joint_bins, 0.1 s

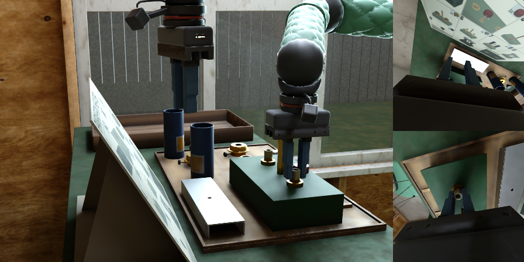R joints 97 -8 -101 81 -82 79 -28, 671 362 96, 0 0 -100, 91 42 0, 17. L joints 111 58 -107 84 101 -92 -118, 852 512 252, 0 0 -100, 61 -79 0, 29. Torso joints 614. Camera 690 1215 388, 19 -95 -24, -98 -20 -1

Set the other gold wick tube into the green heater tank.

128 128 128 128 128 128 128 75 128 128 128 128 128 128 128 68 128
